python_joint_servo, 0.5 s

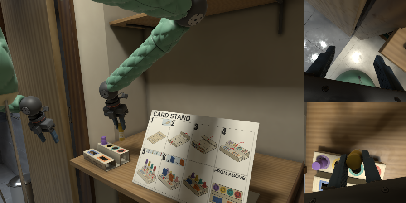R joints 88 14 -125 106 52 -57 95, 662 91 155, 33 9 -94, 27 -96 0, 26. L joints -13 62 -32 135 15 -77 81, 424 361 109, 35 14 -93, 38 -92 0, 71. Torso joints 926. Base. Camera -34 -711 464, 75 63 -18, 63 -77 -6
right.servo_j([1.533, 0.249, -2.177, 1.858, 0.910, -0.988, 1.655])
right.gripper.move(0.026)
left.servo_j([-0.231, 1.086, -0.567, 2.357, 0.261, -1.348, 1.414])
left.gripper.move(0.071)
torso.move(0.926)
base.move(0.000, 0.000, 0.000)

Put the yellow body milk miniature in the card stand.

right.servo_j([1.503, 0.170, -2.187, 1.857, 0.867, -0.963, 1.609])
right.gripper.move(0.022)
left.servo_j([-0.229, 1.082, -0.570, 2.355, 0.258, -1.351, 1.413])
torso.move(0.927)
